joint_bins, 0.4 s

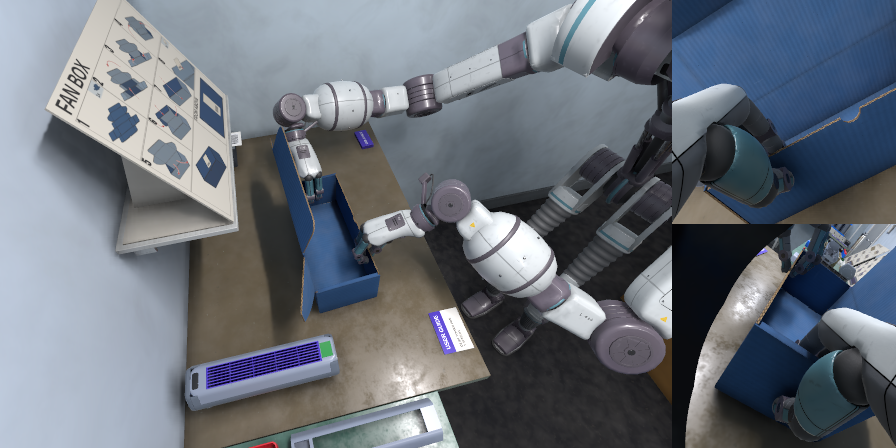R joints 45 44 -2 78 86 -93 -77, 668 -481 52, 4 11 -99, 24 96 12, 3, tips 21 51 150, 30 74 153, 5 74 153. L joints 58 10 -58 108 0 -80 51, 657 -191 88, 20 -14 -97, -94 24 -23, 0, tips 20 -55 151, 28 -72 154, 5 -72 154. Torso joints 475. Base. Camera 967 201 846, -30 -54 -79, -86 51 -3

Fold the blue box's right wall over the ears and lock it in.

116 138 141 128 135 127 127 0 128 128 128 128 128 128 128 128 128 131 117 122 120 129 131 125 0 128 128 128 128 128 128 128 128 128 128 128 128 127
